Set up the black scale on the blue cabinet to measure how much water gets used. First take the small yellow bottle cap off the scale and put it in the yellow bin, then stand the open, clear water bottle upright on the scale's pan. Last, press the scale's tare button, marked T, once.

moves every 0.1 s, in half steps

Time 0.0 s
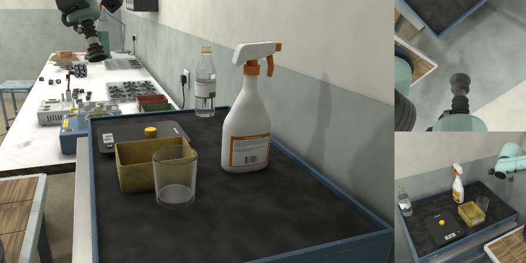C522 R470518355531587462595468504040e372446338

R498498500
R503504514502496500500
R511516532504488501500
R518526555509478504500
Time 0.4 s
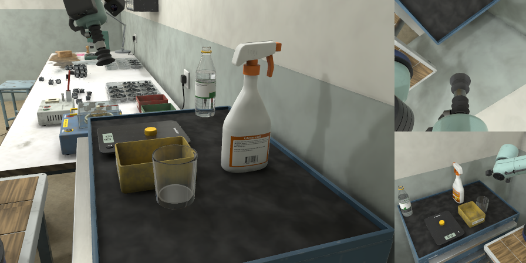C522 R471520358532588465594468507040e375445338

R521534579511472506500
R520538592513468505500
R518538594515466505500e577474504
R512536596515464505500
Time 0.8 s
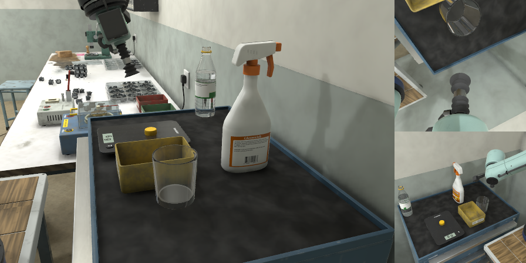C522 R476529380535592483591470529040e391438337

R506536597515464505500
R498532595515466505500
R490526588513468503500
R488520578513470503500
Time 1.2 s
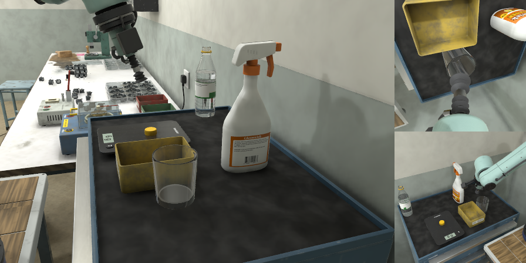C522 R475536400534594501582470548040e413434336

R487516564513476503500e664498453
R489514553511480504500e641510470
R487516552509480502500e596516498
R486520558511478502500
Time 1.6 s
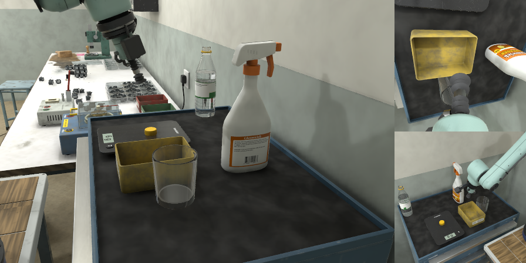C522 R473539413530594513574468558040e443435330

R485526573513472503500
R483534581513466505500
R483538581513464505500
R488546576515466505500e582544550
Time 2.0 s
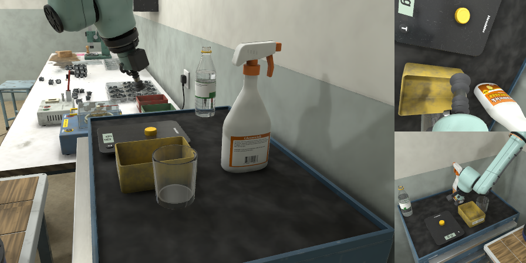C522 R470547430522593529559464572040e461442339

R491560572513472505500e582552556
R494562557511480504500e569552555
R498552537506488501500
R501534516
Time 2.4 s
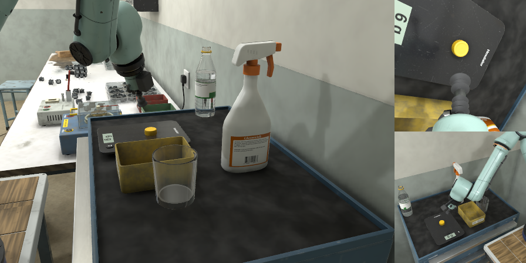C522 R469560441515592536550461577040e476453351

R501512504502498500500
R500500500
hold
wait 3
R498494498
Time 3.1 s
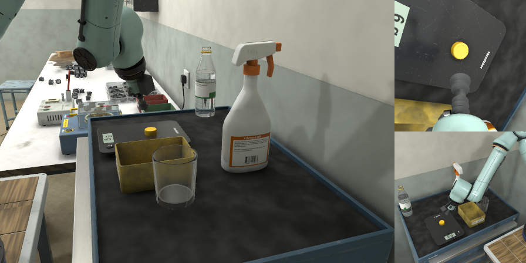C522 R469561442515592537550461577040e478454352

hold
hold
hold
R501508506495500503460
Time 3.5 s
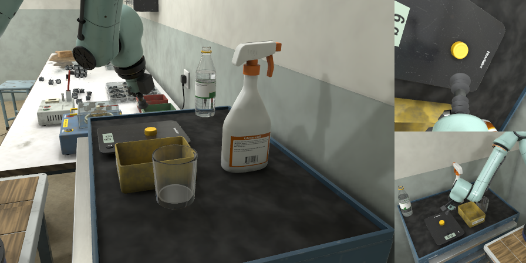C522 R469561442515592536550461578040e477454351

R505520515487500507500
R507532525479500509500
R506540529475500509500
R505546523479500509500
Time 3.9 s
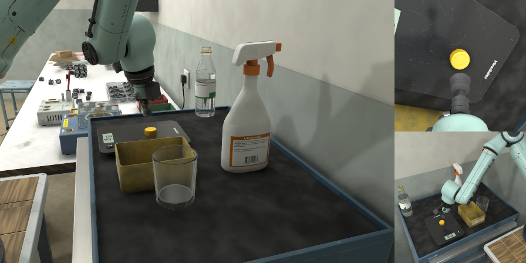C522 R471569447508597522552477582000e484462360

R503546514485500505500
R502540508
R501532506498500500500
R499524504e511520514
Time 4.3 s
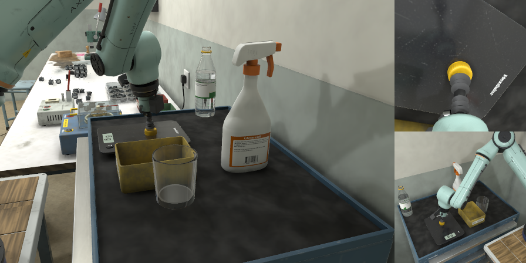C522 R472578449506598516552483583000e488470367

R498514502e508516509
R500506500
hold
R498502498
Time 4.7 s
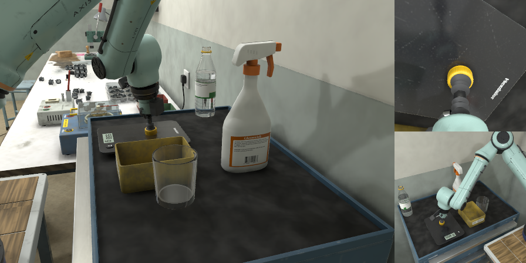C522 R472579450506598516552483583000e489472368

hold
R498498498
R499478496505502497500
R500454492511506496500
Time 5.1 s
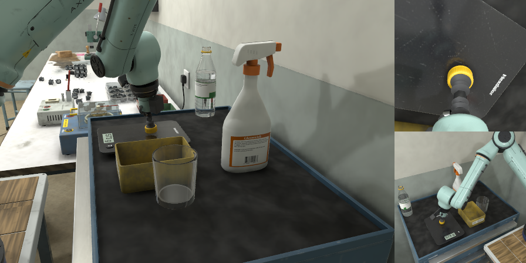C522 R472576449508598519553480582000e488470367

R500440480515514495500
R501440467517522492500
R499456459517528492500e454442455
R502476453515532495500
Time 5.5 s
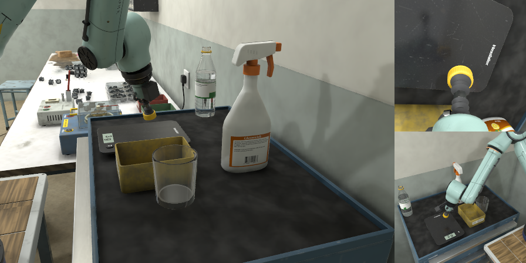C522 R472565442517594528566468568000e479457358

R502484453511536496500
R503486454508536498500
R501486457506536499500
R501484459506536499500
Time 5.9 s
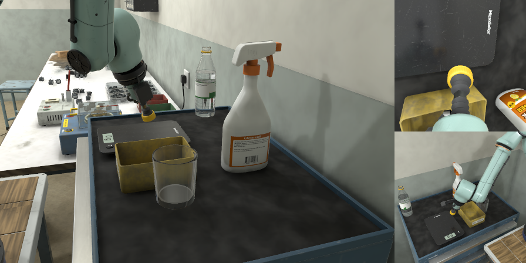C522 R473562432526592528581463546000e471450351

R502484461504538501500
R502484463502538502500
R502484461500536502500
R503484456501536504500
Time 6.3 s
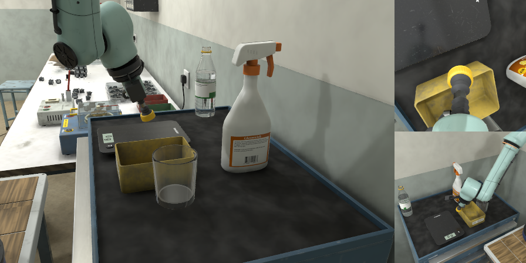C522 R474559423531593521591465520000e463445347

R504484452501536506500
R505484448499536506500e465480471
R510486443499536506500
R514494440499536506500
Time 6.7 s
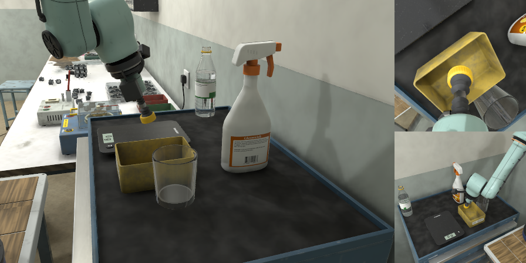C522 R476556410531594512595470494000e455440341

R513510448498530509500
R514530460497524513500
R513560477496514517500
R513582493496506517500
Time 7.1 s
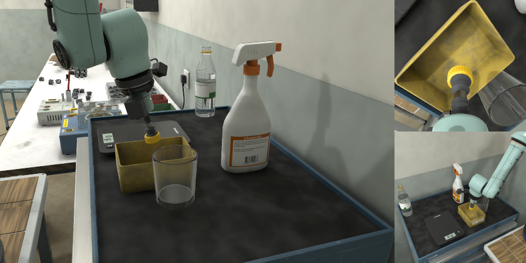C522 R479566403521598505596480480000e460442340

R510584500497502513500e598554536
R504574501498500509500
R500554500499500504500
R498532500500500502500
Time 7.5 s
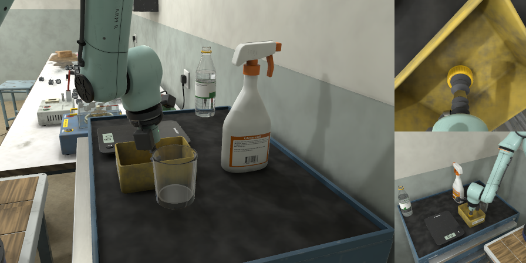C522 R480581403515599503597486479000e477452348

R498512500
R498502500
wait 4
R500498500
hold
hold
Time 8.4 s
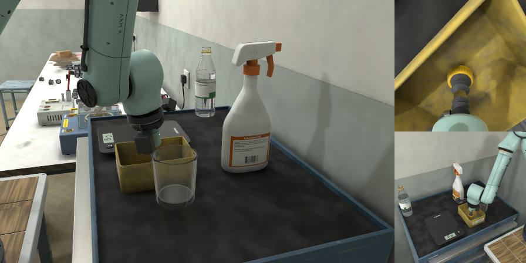C522 R480582403515599504597486480000e479454348

hold
R498498500500500500530
hold
hold
hold
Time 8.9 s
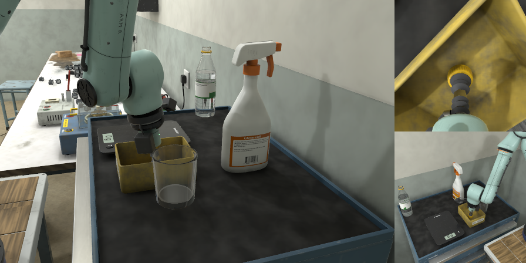C522 R480582404515599504597486480040e479454348

hold
hold
R498496500
hold
R498486498
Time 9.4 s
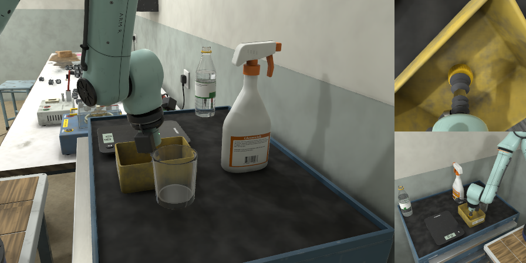C522 R480582404515599504597486480040e478454348

R498470498500500498500
R496446499501500496500
R493420497502500491500
R490410500503498487500
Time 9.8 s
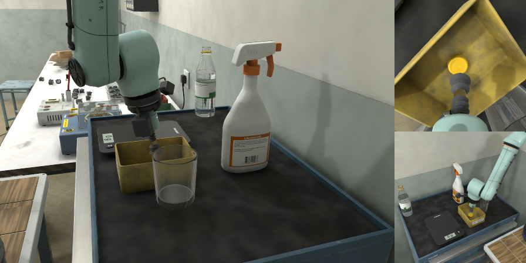C522 R480570403518598505596483479040e467446343

R489414506504496481500
R493428524507492476500e425470483
R501444545509486474500e458486497
R509460561511482473500e490500512
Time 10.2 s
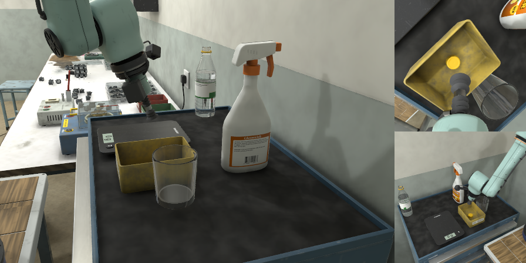C522 R479555409534593511593468485040e451438339

R512474573511478473500
R512480577511476473500
R515482579511476473500
R517482578511476475500
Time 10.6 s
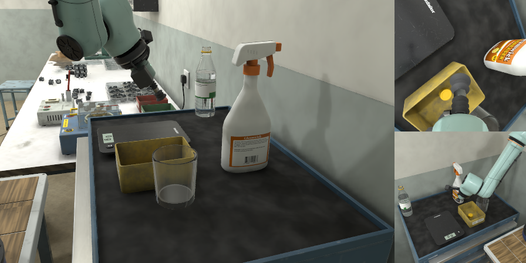C522 R482550426549584525587450497040e457441345

R517482578511476475500
R515482579511474473500
R514482577513474473500
R514482577513476475500
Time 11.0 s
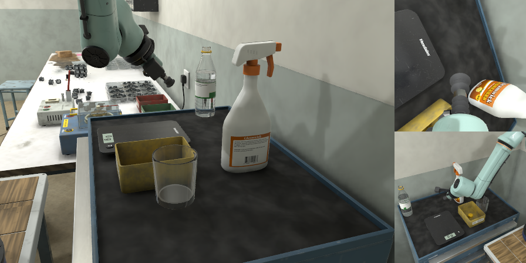C522 R486546444557570542575434508040e466448352

R514482577511476475500
R515482579511476475500
R514482577511474475500
R514482577511474473500
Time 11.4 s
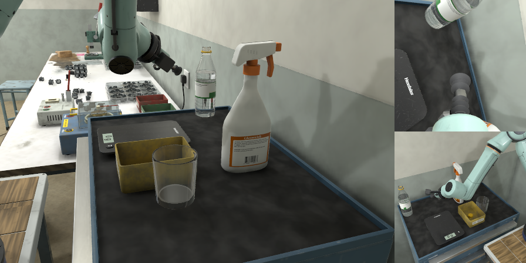C522 R490543461560555558559421515040e475455360

R514482577511476473500
R519486580511476475500
R522492583511476477500
R524502573508482482500
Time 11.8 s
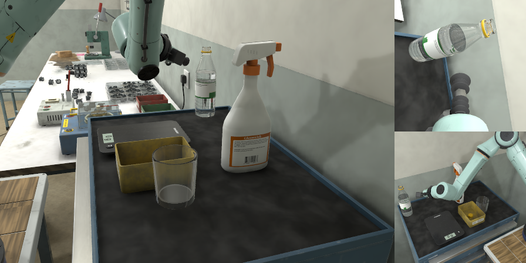C522 R494540480557539572540410517040e483466368

R521512551506490489500
R513510530
R504504511
hold
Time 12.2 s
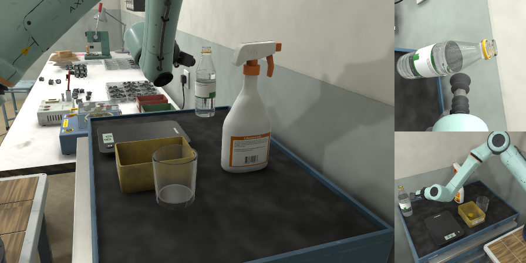C522 R498543488556534576534408517040e486473373

hold
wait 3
R497496497
hold
hold
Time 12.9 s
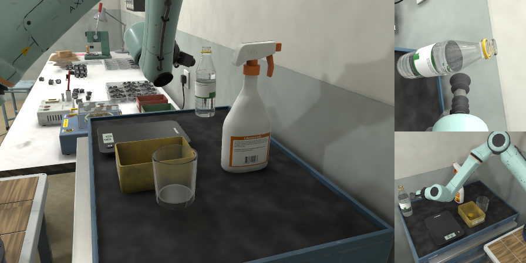C522 R498542487556534576534408517040e486473373

hold
R511504514500498500460
R525512531
R528514537
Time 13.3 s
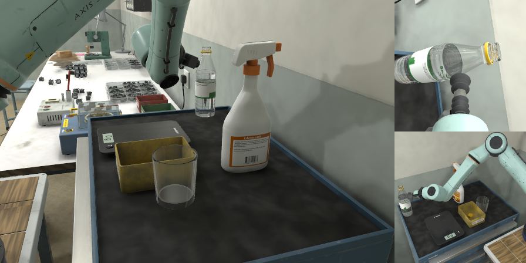C522 R502545492555535576534408517000e488476375

R524512534
R515508523
R509504512
hold
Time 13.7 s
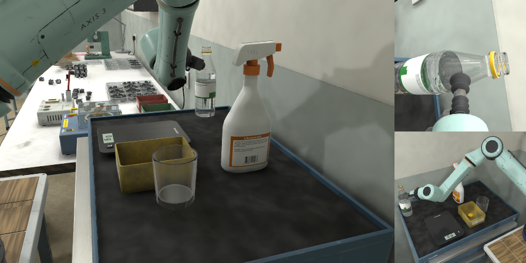C522 R505547497555535576534408517000e489481378

R500498500
hold
hold
hold
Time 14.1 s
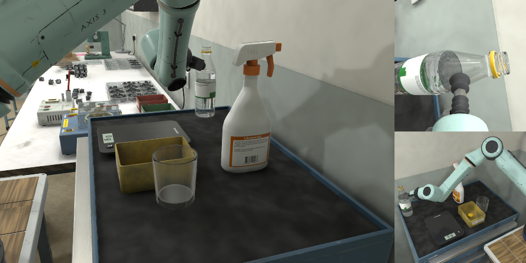C522 R505547497555534576534408517000e489481378

hold
R496498501
R497498503
hold
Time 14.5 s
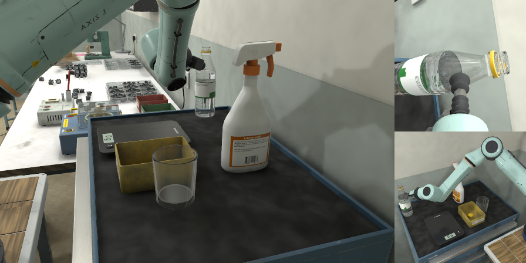C522 R505547497555534576534408517000e489481379

R498498500
hold
hold
R498488498
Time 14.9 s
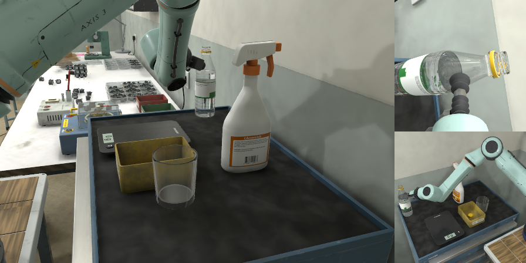C522 R505547497555535576534408517000e489481379

R496476499
R491462494
R485454485500502498500
R472452473500506498500
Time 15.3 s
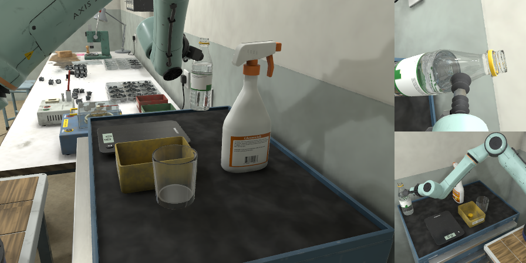C522 R503539494556535575534408517000e487476376

R461458463502508500500
R451468451502508500500
R445478442500508500500
R442486439500510500500
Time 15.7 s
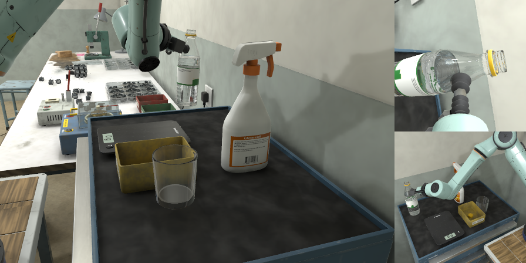C522 R492533483560534572535408515000e480465370

R443490436500514500500
R449494431500516498500
R454498430500518498500
R456500428500522500500
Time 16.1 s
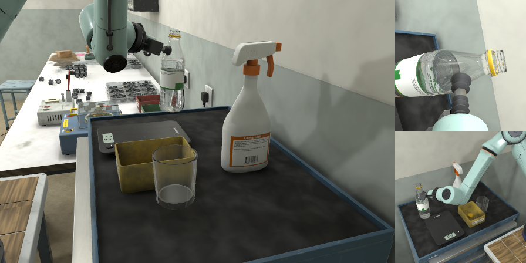C522 R482532468568534564536407511000e471456366

R454500428500522500500
R452498430500518500500
R452500437500516500500
R458506446500512500500
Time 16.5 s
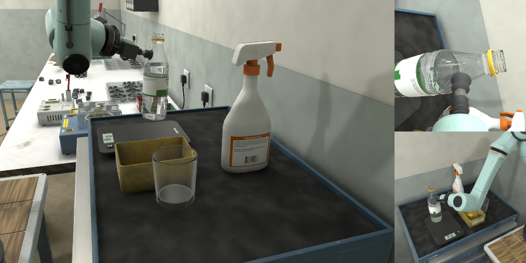C522 R471533453576534555538407506000e462450363

R465514458500508500500
R478518472500506500500
R486516484
R492508493
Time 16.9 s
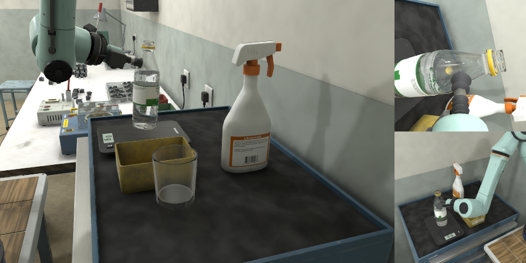C522 R467537447578535553538408505000e460449364

hold
hold
hold
hold
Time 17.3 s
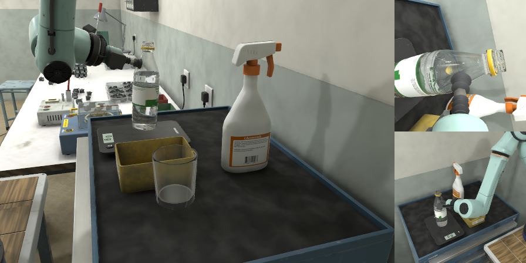C522 R467537447578535553538408505000e460449365

R498498500
R500500500
hold
hold
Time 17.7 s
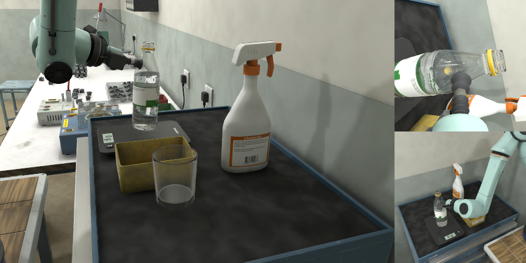C522 R467537447578535553538408505000e460450365

R498498500
hold
R500498500
R506504499
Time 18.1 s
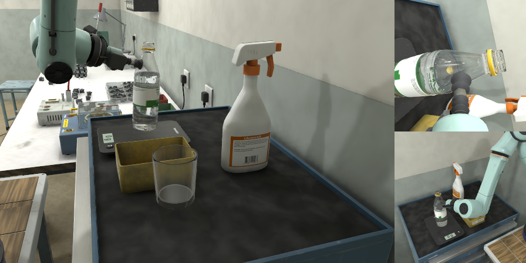C522 R468537447578535553538408505000e460450365

R512510497502500498500
R508514498
R500514498501500496500
R493510497501500494500
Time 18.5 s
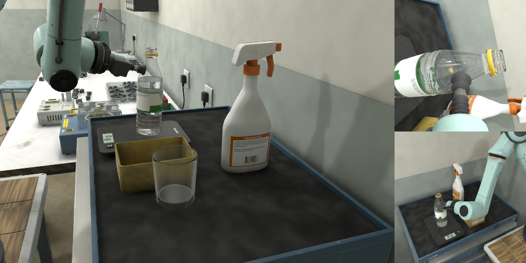C522 R469541447578532553536407504000e463452367

R489506498503500493500
R489502498503502495500
R491502496501502496500
R491502498501500496500
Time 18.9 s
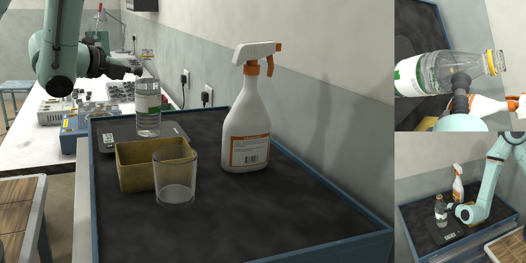C522 R467542446580528553532405503000e463454370

R492502500501500496500
hold
R498500498
hold
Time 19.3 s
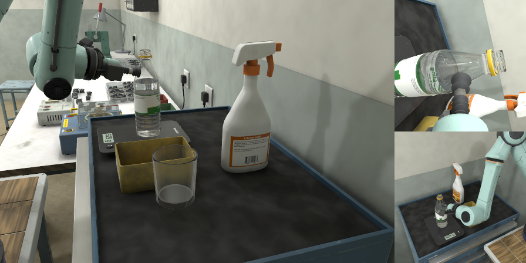C522 R466542446580527553530405502000e462455372

hold
R498500500500500500530
hold
hold
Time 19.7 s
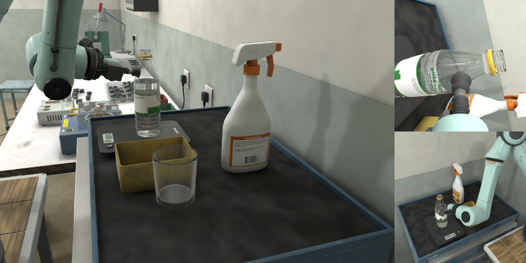C522 R466542446580527553530405502040e462455372

hold
hold
R498498498
R495496495
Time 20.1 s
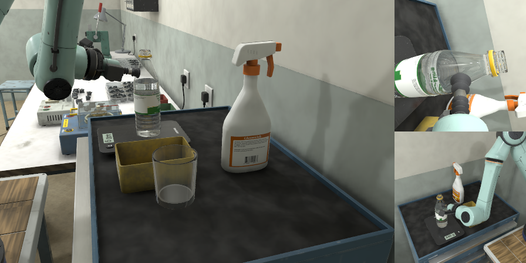C522 R466542446580527553530405502040e462455372

R481494488498500502500
R467492478499502504500
R459498470496504511500
R458506468492506518500
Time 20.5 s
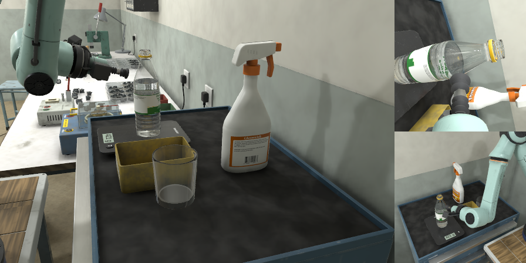C522 R459542441579533551536407504040e459452370

R467518472489510525500
R477524478488512529500
R482528481487514534500
R482530481485514534500e510498488
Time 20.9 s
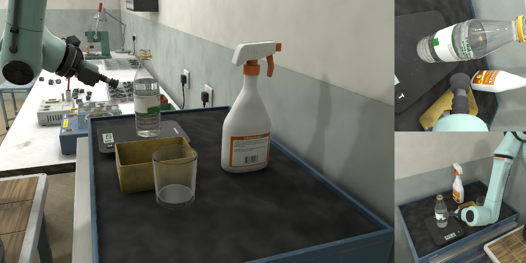C522 R455547437575552541554416508040e456449367

R484530481485512534500
R484530481487512534500
R482530481487512534500
R484530481484512532500
